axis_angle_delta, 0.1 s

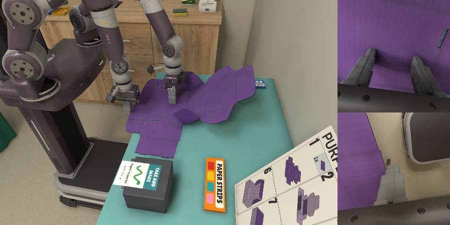R 304 -69 0, 0 0 -100, -100 0 0, 0. L 467 42 15, 0 0 -100, -1 100 0, 60. Base. Camera 630 -709 599, -19 73 -66, 98 21 -4

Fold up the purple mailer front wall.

right position: 0.5 0.0 0.0; rotation: -0.11 -0.57 -0.81 0.2
left position: 0.0 0.0 -1.2; rotation: 0.39 0.81 0.45 0.2; gripper: 6.0
base: 0.0 0.0 0.0
